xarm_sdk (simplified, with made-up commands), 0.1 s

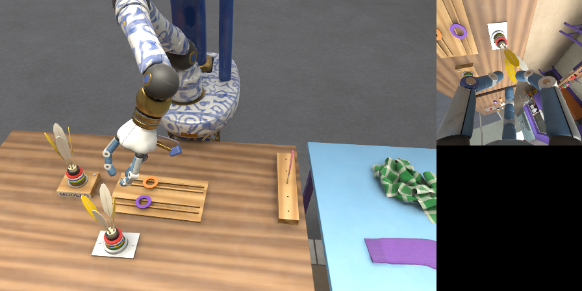R 630 -55 273, 28 -41 -87, 78 -43 45, 27, tips 0 -21 147, 18 11 147, -19 11 147. Base. Camera 1155 207 885, -72 -5 -69, -7 100 1
arm.set_servo_cartesian([630.1, -54.7, 273.1, 152.5, 11.7, 54.9])
arm.set_gripper_position(159)
arm.move_thumb(0.0, -20.6, 146.9)
arm.move_index(18.3, 10.8, 147.0)
arm.move_middle(-19.0, 11.3, 146.7)
base.move(0.0, 0.0, 0.0)

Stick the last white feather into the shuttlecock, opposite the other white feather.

arm.set_servo_cartesian([641.6, -61.7, 275.4, 150.5, 6.9, 43.1])
arm.set_gripper_position(81)
arm.move_thumb(0.0, -17.1, 144.9)
arm.move_index(14.2, 7.8, 144.9)
arm.move_middle(-14.3, 8.0, 144.2)
base.move(-0.1, 0.1, 0.0)
